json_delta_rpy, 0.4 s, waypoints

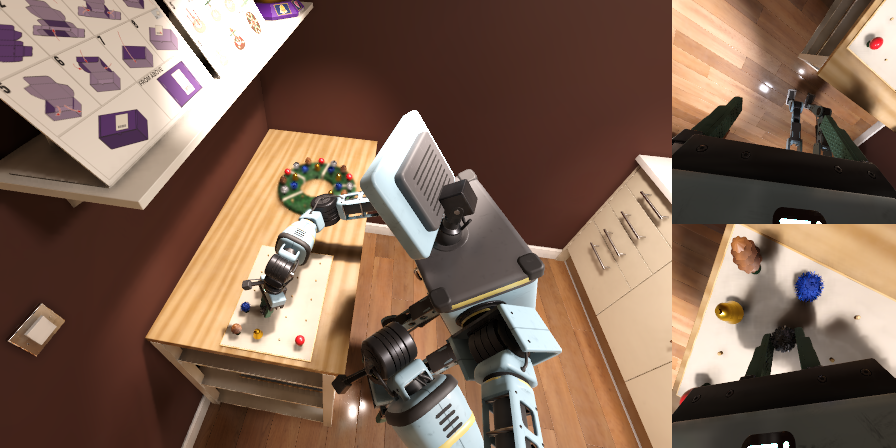R 617 -77 859, 33 10 -94, 31 -95 1, 31. L 364 278 1104, 1 0 -100, 0 -100 0, 110. Base. Camera 499 458 1837, -14 -66 -73, -98 18 3

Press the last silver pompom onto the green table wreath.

{"right": {"position": {"x": -0.8, "y": -1.0, "z": 25.1}, "grip": 0.00}, "left": {"position": {"x": -0.1, "y": 0.2, "z": -0.1}}, "base": {"forward": 0.0, "left": 0.1, "turn_left": 0.0}}
